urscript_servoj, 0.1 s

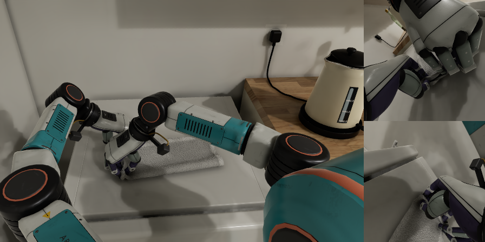R joints 95 -21 -83 37 98 -64 -48, 571 295 16, 17 -6 -98, -16 98 -9, 1, tips 16 45 116, 21 61 122, 4 61 121, -12 62 119, -28 64 108. L joints 93 44 -82 47 127 -78 -84, 669 305 17, 11 -10 -99, -16 98 -12, 5, tips 16 -42 117, 21 -61 121, 4 -64 121, -13 -63 119, -28 -65 108. Torso joints 275. Camera -15 226 603, 80 -11 -58, -11 -99 3
servoj([1.6648, -0.3618, -1.4491, 0.6530, 1.7158, -1.1091, -0.8445]) # right
rq_move(252) # right
set_thumb([0.016, 0.045, 0.116]) # right
set_index([0.021, 0.061, 0.122]) # right
set_middle([0.004, 0.061, 0.121]) # right
set_ring([-0.012, 0.062, 0.119]) # right
set_little([-0.028, 0.064, 0.108]) # right
servoj([1.6195, 0.7752, -1.4304, 0.8267, 2.2132, -1.3640, -1.4716]) # left
rq_move(240) # left
set_thumb([0.016, -0.042, 0.117]) # left
set_index([0.021, -0.061, 0.121]) # left
set_middle([0.004, -0.064, 0.121]) # left
set_ring([-0.013, -0.063, 0.119]) # left
set_little([-0.028, -0.065, 0.108]) # left
set_torso([0.275])

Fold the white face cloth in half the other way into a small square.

servoj([1.6645, -0.3634, -1.4489, 0.6495, 1.7162, -1.1094, -0.8468]) # right
rq_move(255) # right
set_thumb([0.021, 0.071, 0.100]) # right
set_index([0.020, 0.041, 0.115]) # right
set_middle([0.005, 0.052, 0.118]) # right
set_ring([-0.012, 0.061, 0.119]) # right
set_little([-0.028, 0.063, 0.108]) # right
servoj([1.6187, 0.7740, -1.4308, 0.8238, 2.2125, -1.3644, -1.4733]) # left
rq_move(255) # left
set_thumb([0.020, -0.067, 0.102]) # left
set_index([0.020, -0.042, 0.115]) # left
set_middle([0.005, -0.054, 0.118]) # left
set_ring([-0.013, -0.061, 0.119]) # left
set_little([-0.028, -0.063, 0.108]) # left
